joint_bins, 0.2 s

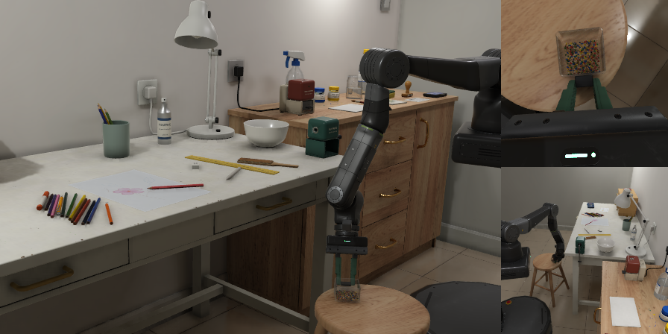R joints -49 95 59 60 26 65, 376 447 475, -15 40 -91, 94 34 0, 27. Torso joints 454. Camera -15 1974 1185, 40 -88 -25, -91 -42 3

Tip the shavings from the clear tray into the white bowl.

127 115 140 127 128 130 0 128
